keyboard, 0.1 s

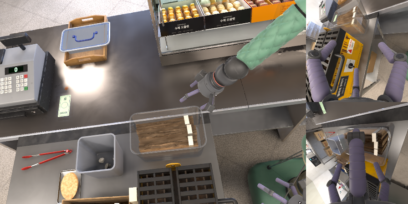R 13 902 489, -62 79 1, 71 55 44, 102. L 236 944 140, -61 49 62, 77 20 60, 102. Camera 1999, -14 87 47, 99 16 0

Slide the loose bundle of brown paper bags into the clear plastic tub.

esc
